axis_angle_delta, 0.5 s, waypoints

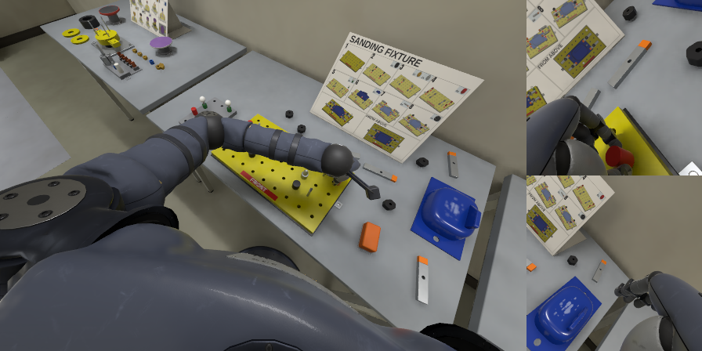R 361 -469 318, 0 0 -100, 100 -8 0, 96, tips 15 -12 123, 21 106 124, 4 106 125, -13 107 122, -28 104 102. L 457 -113 51, 0 0 -100, -87 50 0, 8, tips 16 -31 124, 16 -62 125, 7 -45 63, -10 -43 56, -22 -41 51. Base. Head 21 61. Camera 111 23 580, 45 17 -88, 36 -93 0

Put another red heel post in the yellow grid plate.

right thumb: 0.0 0.0 0.0; index: 0.0 0.0 0.0; middle: 0.0 0.0 0.0; ring: 0.0 0.0 0.0; little: 0.0 0.0 0.0
left position: 0.0 0.0 -0.5; gripper: 1.3; thumb: 0.0 0.4 0.0; index: 0.0 -0.4 0.0; middle: 0.0 0.0 0.0; ring: -0.1 0.0 0.1; little: 0.1 0.1 0.1
